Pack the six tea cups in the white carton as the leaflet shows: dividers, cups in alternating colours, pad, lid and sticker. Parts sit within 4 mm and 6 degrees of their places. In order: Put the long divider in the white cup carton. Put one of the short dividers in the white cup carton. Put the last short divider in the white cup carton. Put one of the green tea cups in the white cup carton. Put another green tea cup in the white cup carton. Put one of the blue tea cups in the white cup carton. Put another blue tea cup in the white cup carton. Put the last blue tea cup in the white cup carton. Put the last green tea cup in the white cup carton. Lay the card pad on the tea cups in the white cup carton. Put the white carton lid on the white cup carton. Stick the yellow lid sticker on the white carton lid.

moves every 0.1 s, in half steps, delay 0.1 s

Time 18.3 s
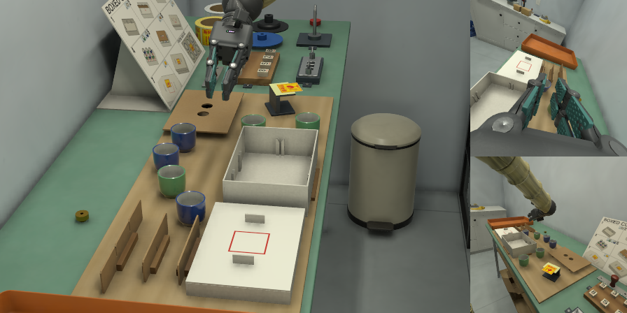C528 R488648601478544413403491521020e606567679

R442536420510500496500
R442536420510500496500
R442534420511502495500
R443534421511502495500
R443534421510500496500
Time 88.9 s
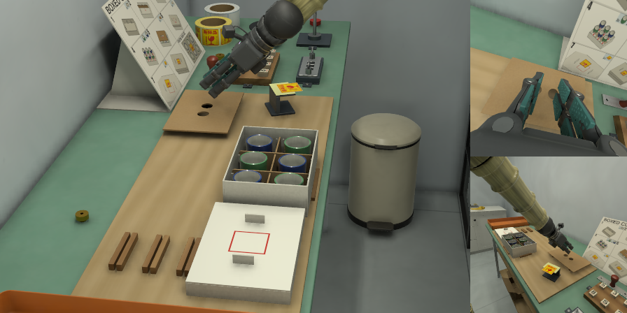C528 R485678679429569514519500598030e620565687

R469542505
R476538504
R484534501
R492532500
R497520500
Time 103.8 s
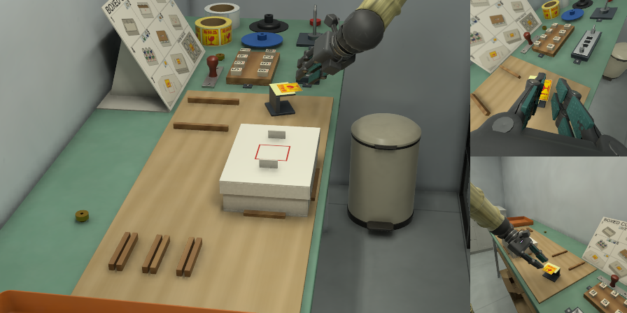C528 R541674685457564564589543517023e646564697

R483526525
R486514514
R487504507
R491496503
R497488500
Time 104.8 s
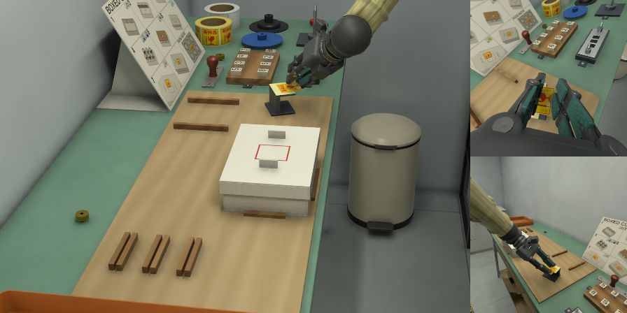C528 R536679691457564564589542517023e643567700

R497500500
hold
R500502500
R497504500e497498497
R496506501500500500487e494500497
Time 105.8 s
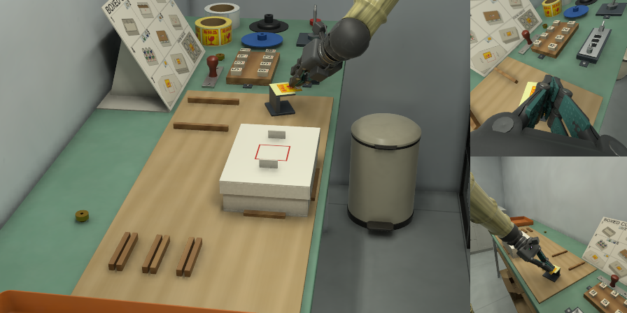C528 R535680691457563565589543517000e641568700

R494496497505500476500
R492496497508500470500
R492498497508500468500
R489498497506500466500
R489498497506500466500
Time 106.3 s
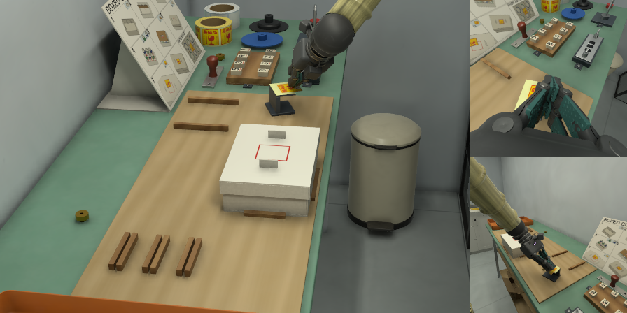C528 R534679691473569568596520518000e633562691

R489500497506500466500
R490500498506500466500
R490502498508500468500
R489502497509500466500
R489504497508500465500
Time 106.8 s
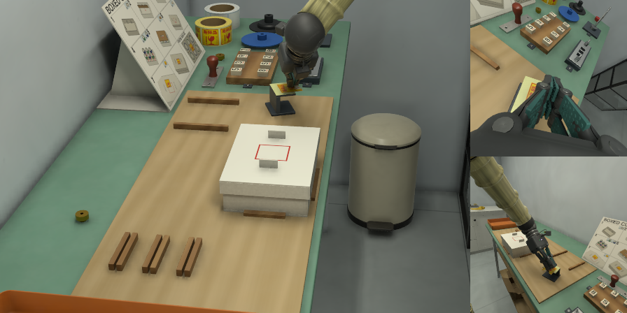C528 R532679690494570571598490518000e619560681

R490506498506500466500
R492506500506500466500
R490508498508500465500
R489508500508500465500
R489508500506500466500
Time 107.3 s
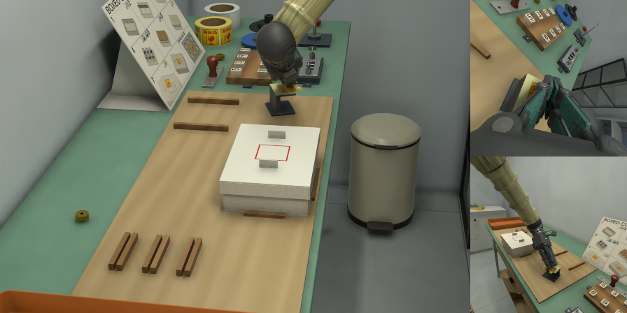C528 R529679689518563576588455516000e604563671

R489510500506500466500
R489506500505500473500
R486502500503500483500
R483496500502498490500
R479490498
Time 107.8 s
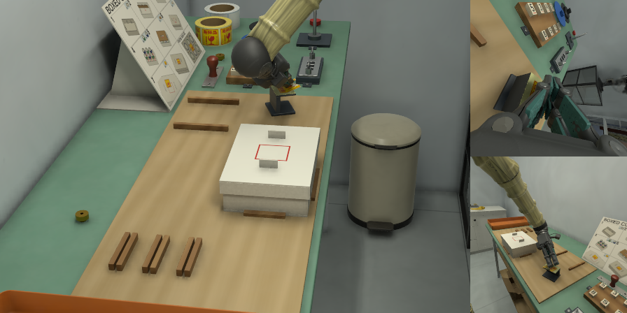C528 R526679689534552578573433513000e592568664

R483488497
hold
hold
hold
hold
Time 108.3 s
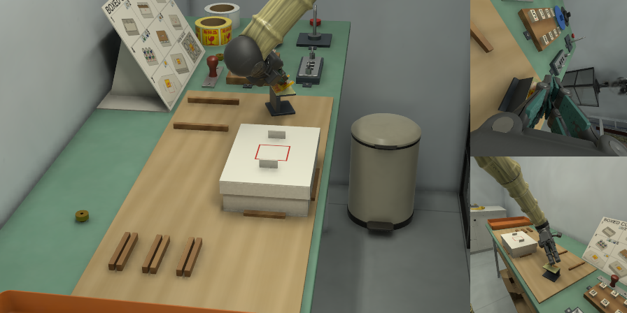C528 R523677688535551579571431513000e591568663

R503488500498500513500
R506478500495500524500
R508470500494500531500
R508468500494500534500
R507468502494500537500
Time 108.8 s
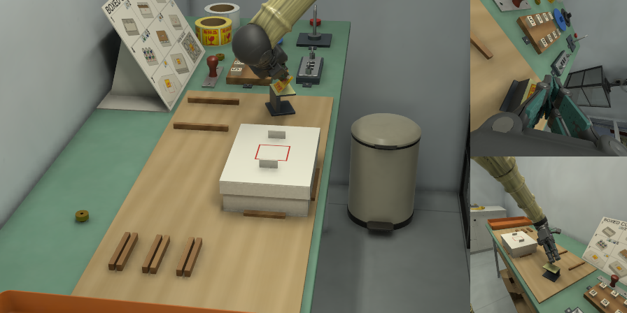C528 R524673689526557578581443515000e598564666

R509464497492502538500
R503458477495506535500
R498456452498510533500
R491464422501512527500
R487472401501512521500
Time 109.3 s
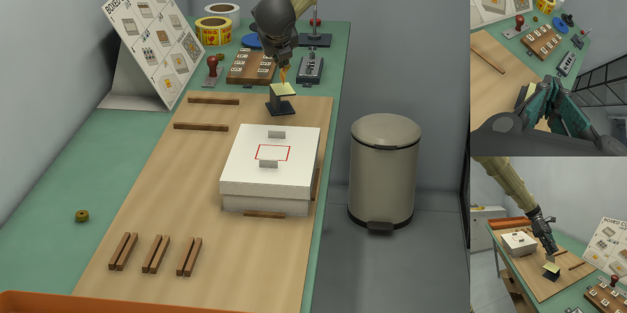C528 R525663684508567574595473513000e614555669

R486482394500512517500
R485488392500510517500
R487492392500510517500
R487494392500508514500
R486496394498508513500
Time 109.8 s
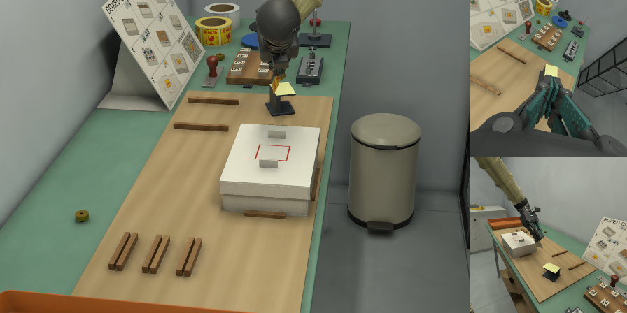C528 R521658655503567574600492503000e609550652

R485500392498508513500e470498440
R486502391498508516500e468500439
R487504392498510516500
R487506392498510516500
R486510394500510517500
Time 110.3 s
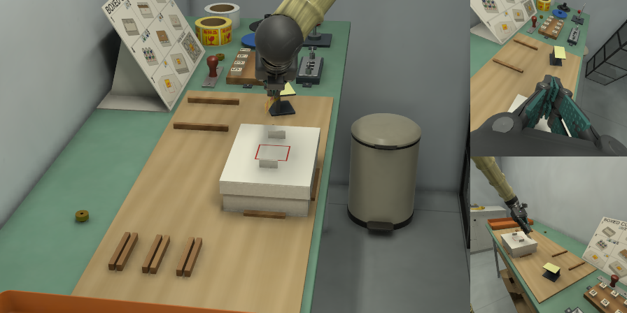C528 R517658626500568574600505495000e601548634

R486514399500510520500
R489520411498512521500
R492518443497510517500
R496514470496508513500
R499508490497504508500
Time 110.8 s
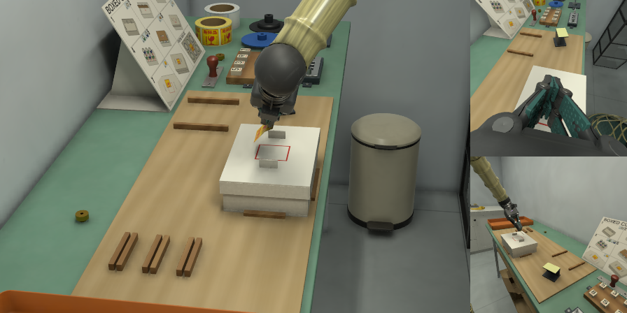C528 R514662601496568574596522485000e594550615

R500504494500502506500
R500502497
hold
hold
hold
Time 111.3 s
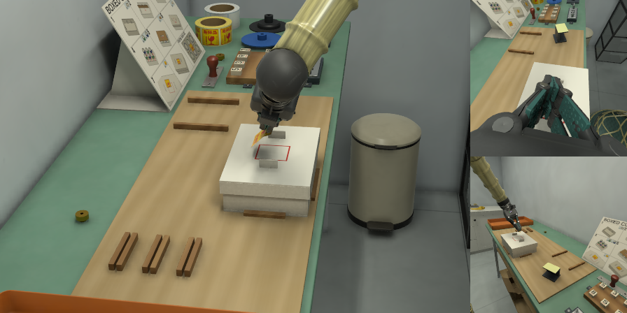C528 R514663600494568573595527482000e594550613

R503512497
R506524497500500497500
R511524497499500490500
R514516497497500483500
R513514499496500476500
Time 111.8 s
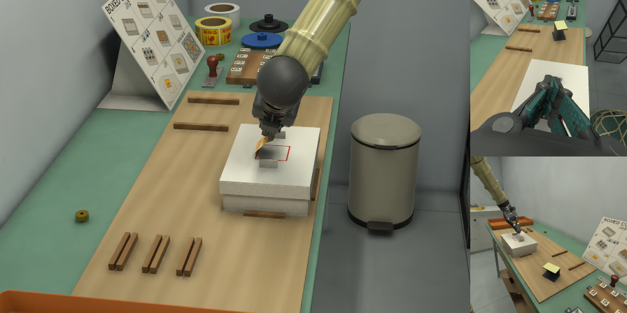C528 R515667599497568573596523482000e592551613

R507518499493500470500
R504522499493500467500
R500522500493502470500
R500520500496500476500e463536519
R499518501497500480509e470530515
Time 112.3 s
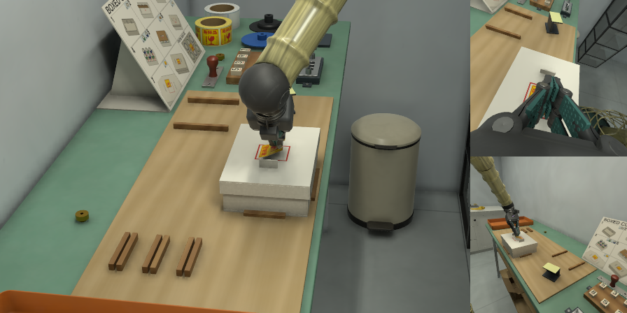C528 R517672599515571569598497482000e584558618

R499516501
R499512499500500497500
R501510499
hold
hold
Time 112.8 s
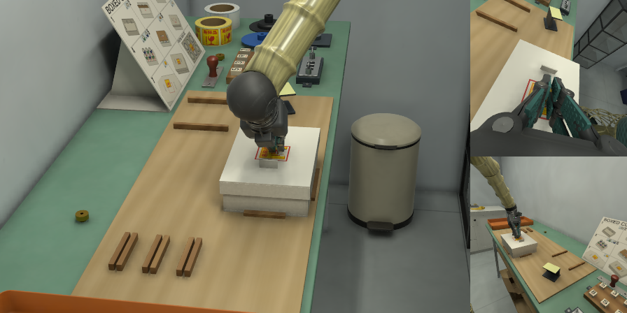C528 R517675599522570568598488482005e579563620

hold
hold
R501498499
R500486500497500500507
R500474500489500503500
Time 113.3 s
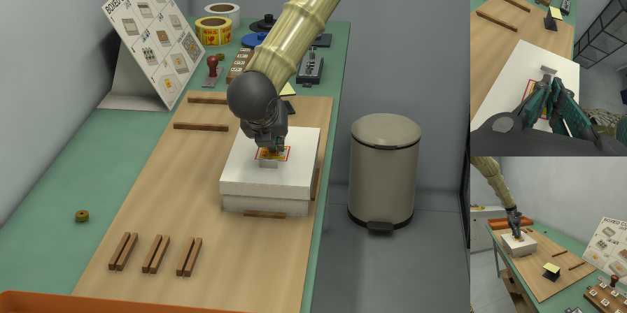C528 R517675599521570568598488482005e580563620

R501470499479502507500
R500476500472502511500
R499486499469502511500
R497498497466502511500
R497510497464504512500
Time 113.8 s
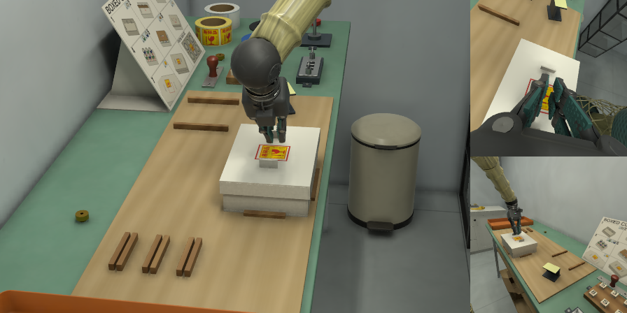C528 R517669599518581556598490483012e586559633

R499514499464504512500
R499514499466502511500
R497514497466502511500
R497516497464502512500
R497512500467502512500
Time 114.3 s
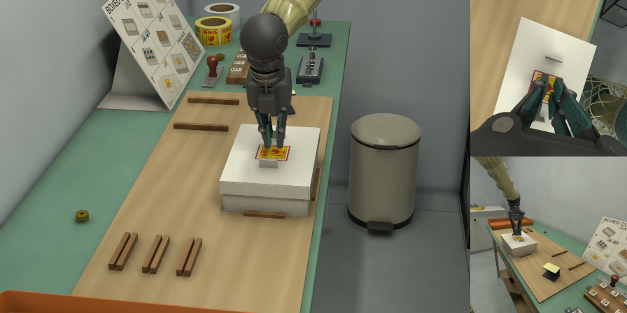C528 R516672598508597523598496483012e592563655

R499512499470502509500
R499514499479502507500
R499518499487500504500e502522534
R499518499e495516518
R500518500e493510504
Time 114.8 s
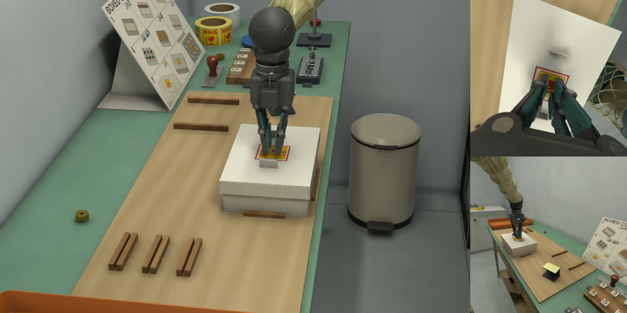C528 R516676598501600500598500482012e596569671

Re497504500
R501506499
hold
hold
R503474500
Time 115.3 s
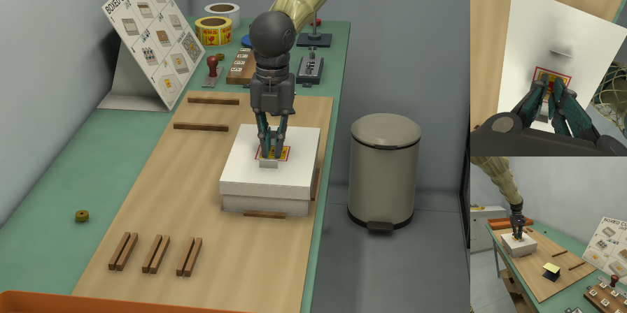C528 R515678598500600500598500482012e595570672

R508442500500502500540
R528420500500502500540
R552418502500500500540
R572426505500498500536
R582438507
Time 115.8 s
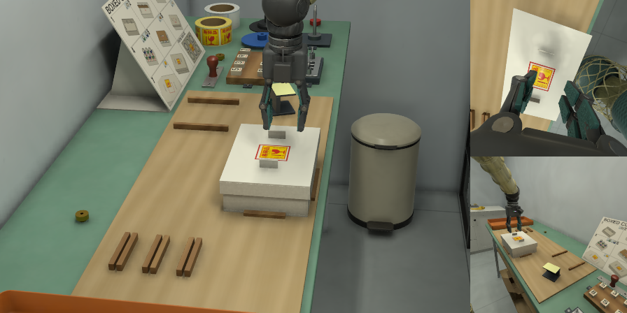C528 R523661598500600500598500482059e605564674

R573450504e563478525
R558464502e546486519
R531482503e525494509
R508494500e507498502
Re499500499
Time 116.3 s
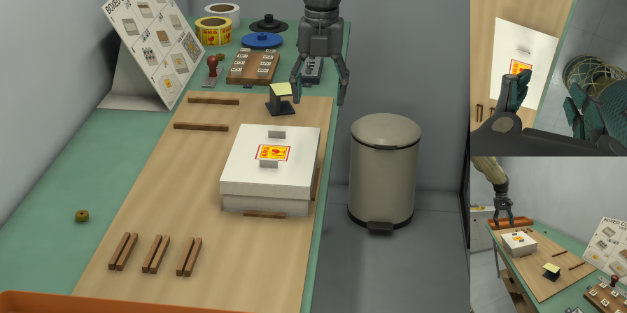C528 R538651599500600500598500482071e620558679

hold
hold
hold
hold
hold
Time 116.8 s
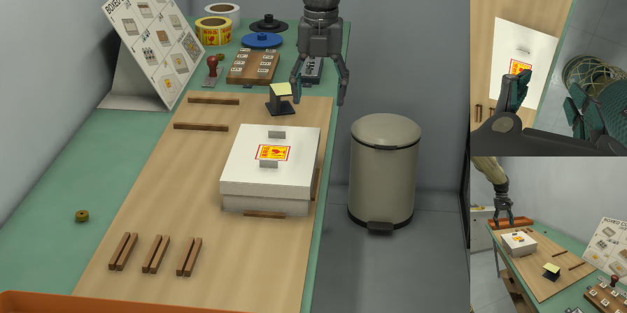C528 R538651599500600500598500482071e620558679

hold
hold
hold
hold
hold
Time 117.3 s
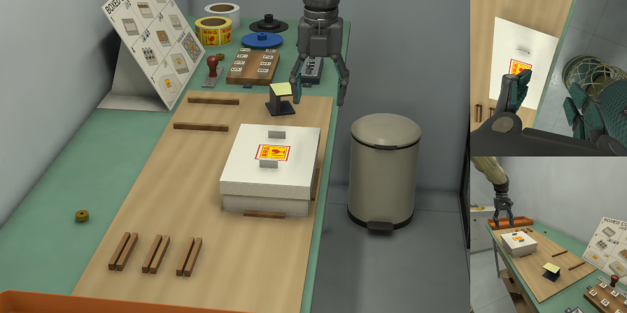C528 R538651599500600500598500482071e620558679

done
